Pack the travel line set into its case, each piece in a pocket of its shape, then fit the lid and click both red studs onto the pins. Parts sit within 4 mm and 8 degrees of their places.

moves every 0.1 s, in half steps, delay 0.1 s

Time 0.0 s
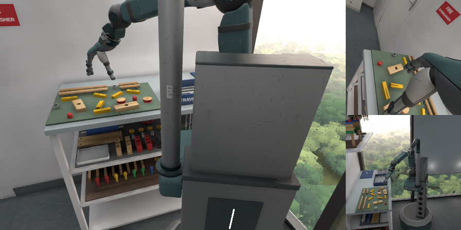C530 R430564444500600499412500547096t515488623i521606624m504606625e535496395

hold
Rm500498500
Ri498500500m500481499
Ri496500500m500456485
Ri495500500m501445462
Rm502459456
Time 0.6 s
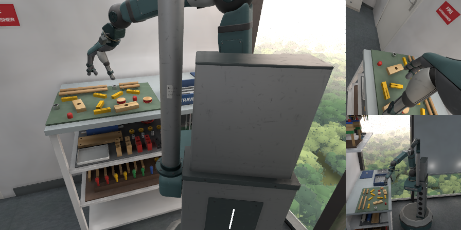C530 R430564444500600499412500547085t515488623i518605624m504572617e535496395

Ri498500500m502483469
hold
Rm500499494
Rm500500496
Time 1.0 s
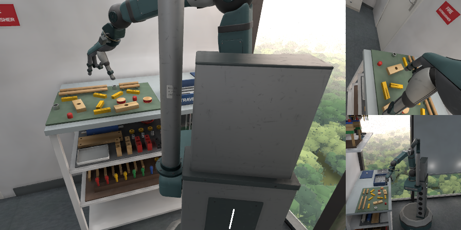C530 R430564444500600499412500547072t515488623i516605624m506544578e535496395

Rm500500497 B500500501
B500500505
B501500510
B501500516
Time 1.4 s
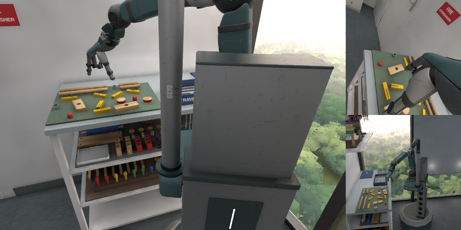C530 R429564443500600499411500546072t515488623i516605624m506544575e535496395

B501500520
B501500525
B501500530
R500500500 B501500535
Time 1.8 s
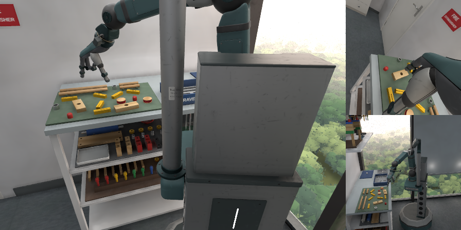C530 R425564436500600499408500540072t515488623i516605624m506544575e534496395

B502500539
R500500498 B502500543
B502500547
B503500551
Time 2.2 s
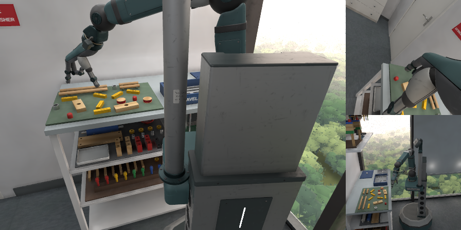C530 R418564422500600499404500528072t515488623i516605624m506544575e531496394

B503500555
B503500559
B503500563
B503500566
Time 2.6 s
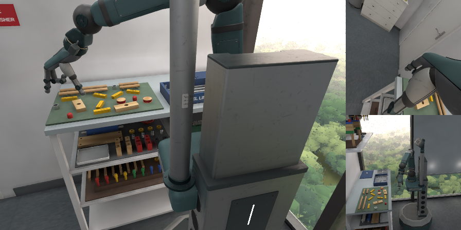C530 R412564401500600499401500511072t515488623i516605624m506544575e528496393

R500500500 B503500569
B503500572
B504500574
B504500577
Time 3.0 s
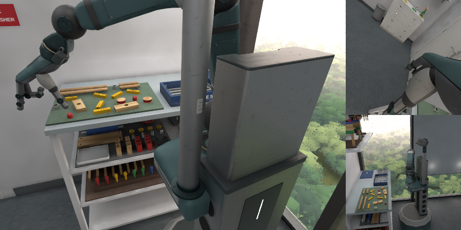C530 R410564374500600499401500490072t515488623i516605624m506544575e525496392

B504500579
R500498497 B504500581
B504500582
B504500584
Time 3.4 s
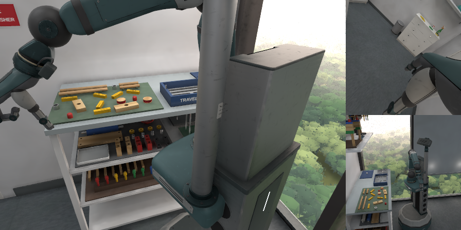C530 R414564344500600499406500466072t515488623i516605624m506544575e521496389

B504500585
B504500586
B504500587
B504500587
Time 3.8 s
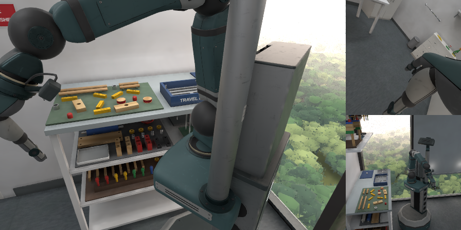C530 R426564314501600499418500443072t515488623i516605624m506544575e519496385

B504500587
B504500586
B505500585
B505500584
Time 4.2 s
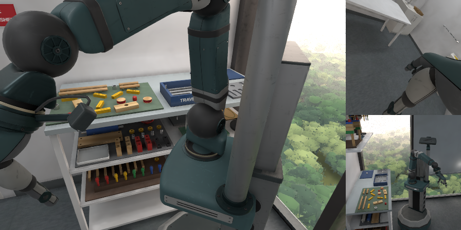C530 R446564287501600500435500424072t515488623i516605624m506544575e517496380

B504500584
R502500500 B504500582
B504500580
B504500577
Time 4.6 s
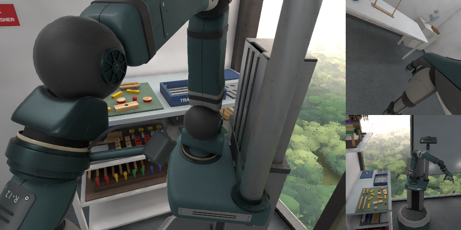C530 R471564268501600500456500410072t515488623i516605624m506544575e516496376

B504500575
B504500573
B503500570
B503500566
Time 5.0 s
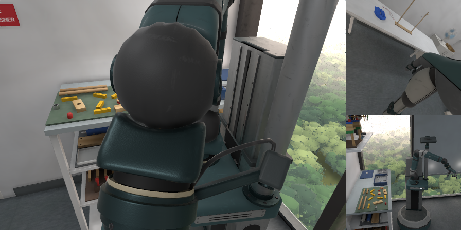C530 R497564256501600500478500402072t515488623i516605624m506544575e517496371

R500500500 B503500562
B503500560
B503500556
B503500552
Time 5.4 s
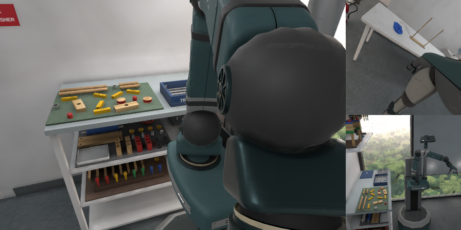C530 R520564251501600500497500400072t515488623i516605624m506544575e518496368

R499500502 B503500547
B502500543
B502500539
B502500534
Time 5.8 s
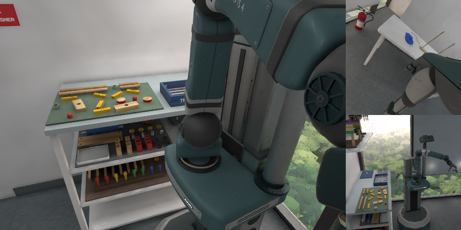C530 R538564251501600500511500401072t515488623i516605624m506544575e520496366

B502500530
B501500525
R500500500 B501500520
B501500515
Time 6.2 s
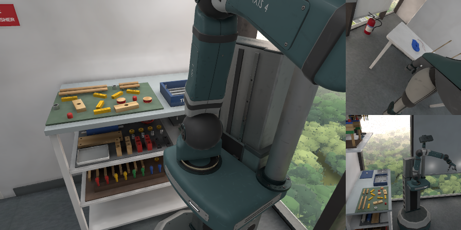C530 R548564251501600500519500402072t515488623i516605624m506544575e521496364

R497500500 B501500510
B500500505
B498500499
B491500489
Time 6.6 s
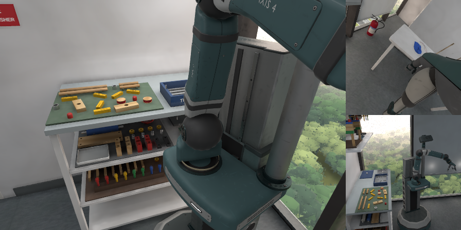C530 R551564252501600500522500402072t515488623i516605624m506544575e521496364

B481500475
R501498501 B471501460
B463502448
R497500500 B456503440
